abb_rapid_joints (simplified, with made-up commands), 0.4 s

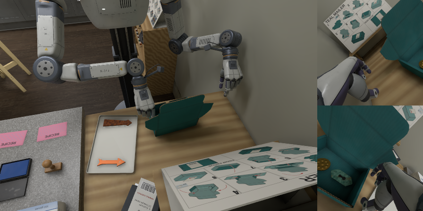R joints 51 14 -86 102 15 -84 80, 475 57 100, 0 0 -100, 99 12 0, 44, tips 15 6 120, 15 87 121, 6 43 74, -10 40 66, -21 39 60. L joints 0 13 35 116 41 -82 -32, 469 412 167, 21 -4 -98, -96 18 -21, 30, tips 15 -16 124, 15 -78 125, 6 -43 75, -10 -41 66, -21 -39 59. Torso joints 885. Base. Camera 899 -7 747, -57 15 -81, 23 97 2
T_ROB_R: MoveAbsJ [51.1,14.1,-85.6,101.7,15.4,-84.5,79.9], v10, fine, tool0;
T_ROB_R: g_MoveTo 43.9;
T_ROB_R: Set_thumb [14.9,6.3,119.9];
T_ROB_R: Set_index [15.2,87.0,120.8];
T_ROB_R: Set_middle [6.4,43.4,73.8];
T_ROB_R: Set_ring [-9.7,39.8,65.9];
T_ROB_R: Set_little [-21.0,38.7,59.9];
T_ROB_L: MoveAbsJ [0.4,13.3,35.0,115.8,41.4,-82.4,-32.3], v10, fine, tool0;
T_ROB_L: g_MoveTo 29.9;
T_ROB_L: Set_thumb [15.1,-15.5,124.4];
T_ROB_L: Set_index [14.9,-77.7,125.4];
T_ROB_L: Set_middle [6.4,-43.1,74.8];
T_ROB_L: Set_ring [-10.0,-40.7,65.8];
T_ROB_L: Set_little [-21.5,-39.4,59.4];
Set_torso [885.2];
Set_base [0.0,0.0,0.0];

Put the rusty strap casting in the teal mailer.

T_ROB_R: MoveAbsJ [48.9,29.4,-84.9,111.4,14.6,-81.8,81.5], v300, fine, tool0;
T_ROB_R: g_MoveTo 44.2;
T_ROB_R: Set_index [15.2,87.5,120.8];
T_ROB_R: Set_middle [6.4,43.6,73.3];
T_ROB_R: Set_ring [-9.7,39.9,65.6];
T_ROB_R: Set_little [-20.8,38.6,60.0];
T_ROB_L: MoveAbsJ [0.4,13.3,35.0,115.6,41.4,-82.3,-32.4], v10, fine, tool0;
T_ROB_L: Set_thumb [15.1,-15.6,124.4];
T_ROB_L: Set_index [14.9,-77.8,125.5];
T_ROB_L: Set_middle [6.4,-42.8,75.0];
T_ROB_L: Set_ring [-10.0,-40.7,65.5];
T_ROB_L: Set_little [-21.1,-39.4,59.1];
Set_base [0.0,0.1,0.0];
